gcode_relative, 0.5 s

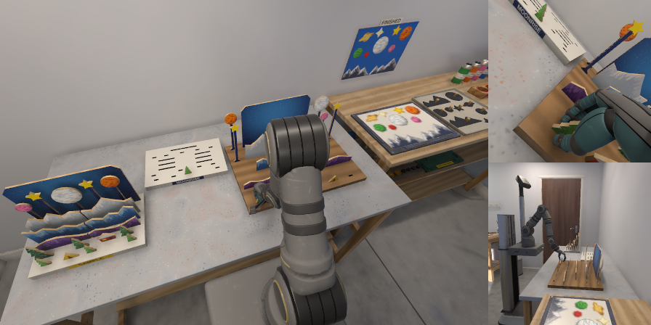R 418 -58 35, 0 0 -100, 100 -1 0, 17, tips 13 25 105, 18 55 106, 4 54 106. Base. Head -18 49. Camera 14 135 760, 62 -20 -75, -31 -95 0

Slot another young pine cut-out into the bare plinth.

G91 G1 X0.0 Y0.0 Z0.0 A0.0 B0.0 C0.0 S0.0
M100 (thumb) -0.8 9.5 -0.5
M100 (index) -0.7 -12.5 -0.4
M100 (middle) 0.0 -10.2 -0.5
